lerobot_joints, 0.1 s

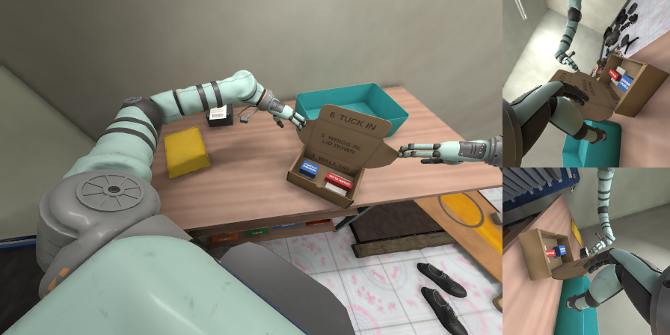R joints 63 52 -46 70 152 -81 -80, 578 -156 980, 32 44 -84, -38 87 31, 60, tips 13 3 104, 18 75 106, 4 76 105. L joints 56 66 -50 91 138 -52 -69, 552 192 959, 38 -29 -88, 2 95 -30, 60, tips 13 -3 105, 18 -75 105, 4 -76 105. Torso joints 250. Base. Head 33 50. Camera 117 43 1365, 45 35 -82, 54 -84 -6
{"right_j1.pos": 63.5, "right_j2.pos": 51.8, "right_j3.pos": -46.3, "right_j4.pos": 70.0, "right_j5.pos": 152.0, "right_j6.pos": -80.7, "right_j7.pos": -80.4, "right_grip.pos": 75, "right_thumb_x.pos": 13.2, "right_thumb_y.pos": 2.7, "right_thumb_z.pos": 104.4, "right_index_x.pos": 17.8, "right_index_y.pos": 75.4, "right_index_z.pos": 105.6, "right_middle_x.pos": 3.6, "right_middle_y.pos": 75.6, "right_middle_z.pos": 105.1, "left_j1.pos": 55.5, "left_j2.pos": 65.8, "left_j3.pos": -49.8, "left_j4.pos": 91.1, "left_j5.pos": 137.7, "left_j6.pos": -51.9, "left_j7.pos": -68.7, "left_grip.pos": 74, "left_thumb_x.pos": 12.7, "left_thumb_y.pos": -2.8, "left_thumb_z.pos": 104.5, "left_index_x.pos": 18.2, "left_index_y.pos": -75.1, "left_index_z.pos": 105.3, "left_middle_x.pos": 3.7, "left_middle_y.pos": -75.7, "left_middle_z.pos": 105.2, "t1.pos": 250.4, "forward.pos": 0.0, "left.pos": 0.0, "turn_left.pos": 0.0, "pan.pos": 33.1, "tilt.pos": 49.7}

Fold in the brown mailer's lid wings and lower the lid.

{"right_j1.pos": 63.5, "right_j2.pos": 51.9, "right_j3.pos": -46.2, "right_j4.pos": 70.0, "right_j5.pos": 152.0, "right_j6.pos": -80.7, "right_j7.pos": -80.3, "right_grip.pos": 75, "right_thumb_x.pos": 13.2, "right_thumb_y.pos": 2.7, "right_thumb_z.pos": 104.5, "right_index_x.pos": 17.7, "right_index_y.pos": 76.3, "right_index_z.pos": 105.5, "right_middle_x.pos": 3.7, "right_middle_y.pos": 75.7, "right_middle_z.pos": 105.2, "left_j1.pos": 58.5, "left_j2.pos": 58.7, "left_j3.pos": -44.1, "left_j4.pos": 74.9, "left_j5.pos": 151.8, "left_j6.pos": -76.5, "left_j7.pos": -80.1, "left_grip.pos": 74, "left_thumb_x.pos": 13.1, "left_thumb_y.pos": -2.7, "left_thumb_z.pos": 104.4, "left_index_x.pos": 18.1, "left_index_y.pos": -75.3, "left_index_z.pos": 105.3, "left_middle_x.pos": 3.7, "left_middle_y.pos": -75.8, "left_middle_z.pos": 105.2, "t1.pos": 250.1, "forward.pos": 0.0, "left.pos": 0.0, "turn_left.pos": 0.0, "pan.pos": 33.0, "tilt.pos": 49.7}
